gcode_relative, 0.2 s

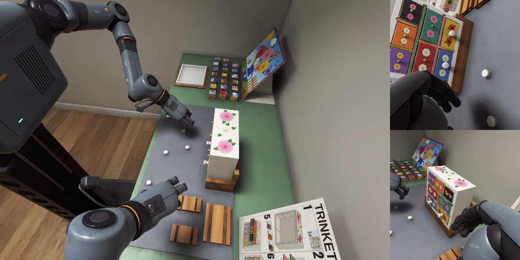R 454 -178 239, -20 37 -91, 88 48 1, 74, tips 17 1 124, 28 92 125, 6 92 125, -13 40 66. L 480 201 105, 27 39 -88, -79 61 3, 51, tips 17 -11 124, 26 -77 125, 6 -80 125, -13 -40 67. Base. Camera 547 -357 719, -1 64 -77, 100 4 2

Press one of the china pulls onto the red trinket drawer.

T2 G91 G1 X0.1 Y1.7 Z-5.4 A-9.0 B6.9 C-3.7 S34.5
T2 M100 (thumb) 0.0 -4.3 0.2
T2 M100 (index) -0.7 0.3 0.1
T2 M100 (middle) 0.0 5.5 0.1
